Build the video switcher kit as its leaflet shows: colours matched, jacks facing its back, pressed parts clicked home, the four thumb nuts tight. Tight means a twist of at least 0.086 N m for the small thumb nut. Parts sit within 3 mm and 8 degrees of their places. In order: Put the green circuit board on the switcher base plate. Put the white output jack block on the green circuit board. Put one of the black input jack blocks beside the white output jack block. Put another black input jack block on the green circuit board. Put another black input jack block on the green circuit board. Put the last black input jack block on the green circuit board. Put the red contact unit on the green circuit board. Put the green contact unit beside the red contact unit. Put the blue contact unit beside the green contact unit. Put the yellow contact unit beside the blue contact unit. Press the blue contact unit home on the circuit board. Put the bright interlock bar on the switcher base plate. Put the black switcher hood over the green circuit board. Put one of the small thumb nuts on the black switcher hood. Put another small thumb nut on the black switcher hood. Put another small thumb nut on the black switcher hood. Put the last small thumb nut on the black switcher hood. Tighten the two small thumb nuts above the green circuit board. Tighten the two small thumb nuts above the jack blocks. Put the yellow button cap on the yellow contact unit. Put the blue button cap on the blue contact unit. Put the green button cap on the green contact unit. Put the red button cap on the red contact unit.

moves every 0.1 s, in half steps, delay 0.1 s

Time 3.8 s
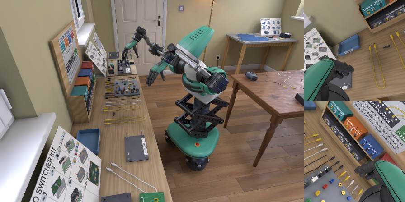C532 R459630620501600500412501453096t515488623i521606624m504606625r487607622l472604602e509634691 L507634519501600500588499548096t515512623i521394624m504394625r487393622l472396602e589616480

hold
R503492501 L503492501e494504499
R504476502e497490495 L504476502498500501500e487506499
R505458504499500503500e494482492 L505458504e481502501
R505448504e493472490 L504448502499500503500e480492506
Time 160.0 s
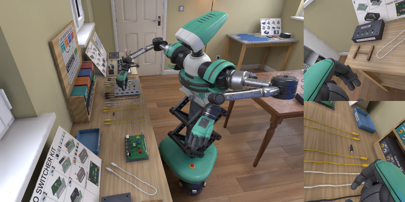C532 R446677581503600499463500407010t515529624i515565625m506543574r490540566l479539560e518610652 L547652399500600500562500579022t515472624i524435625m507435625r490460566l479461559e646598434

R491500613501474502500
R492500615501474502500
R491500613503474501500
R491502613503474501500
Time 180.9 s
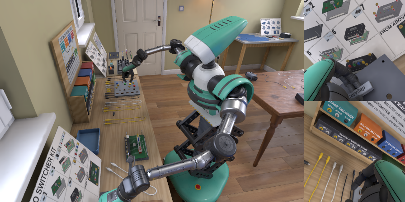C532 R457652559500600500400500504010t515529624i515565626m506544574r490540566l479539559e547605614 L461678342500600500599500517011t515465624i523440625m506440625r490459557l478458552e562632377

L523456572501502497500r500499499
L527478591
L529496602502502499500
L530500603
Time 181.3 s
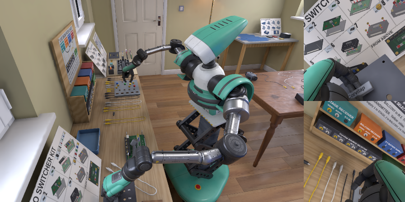C532 R457652559500600500400500504010t515529624i515565626m506544574r490540566l479539559e547605614 L465669358500600500599500516011t515465624i523440625m506440625r490458556l478459551e573631372

L530500603503502498500
L531500605
L530500606503502498500
L528500604e511500498
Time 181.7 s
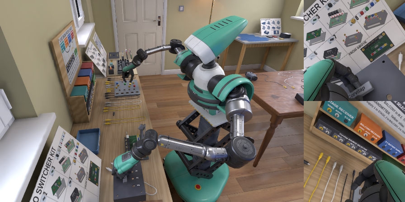C532 R457652559500600500400500504010t515529624i515565626m506544574r490540566l479539559e547605614 L471669377501600501599499515011t515465624i523440625m506440625r490458556l478459551e578632370

L528500604
L530500603503502498500
L530500603
L528500604
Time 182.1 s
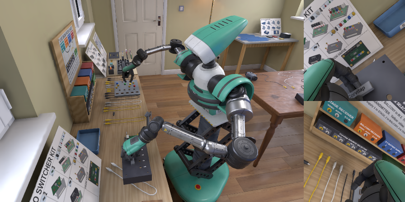C532 R457652559500600500400500504010t515529624i515565626m506544574r490540566l479539559e547605614 L478669401501600502599498515011t515465624i523440625m506440625r490458556l478459551e579634371

L529498602502502499500
L528498597
L524498583502502499500
L517500564e475506510
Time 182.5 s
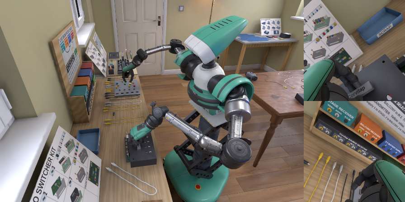C532 R457652559500600500400500504010t515529624i515565626m506544574r490540566l479539559e547605614 L484669423501600503599498514011t515465624i523440625m506440625r490458556l478459551e573637373

L512500538
L506498515
hold
hold
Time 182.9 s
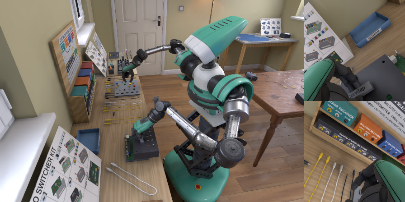C532 R457652559500600500400500504010t515529624i515565626m506544574r490540566l479539559e547605614 L486669429502600503599498513011t515465624i523440625m506440625r490458556l478459551e571637374

hold
L481502515
L464504529500498500500
L456504538
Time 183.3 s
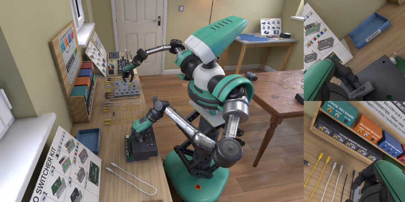C532 R458652559500600500400500504010t515529624i515565626m506544574r490540566l479539559e547605614 L482670432502600503599498513011t515465624i523440625m506440625r490458556l478459551e567639377

L454504539500498500500
L459506536
L469508529500498500500
L484506516
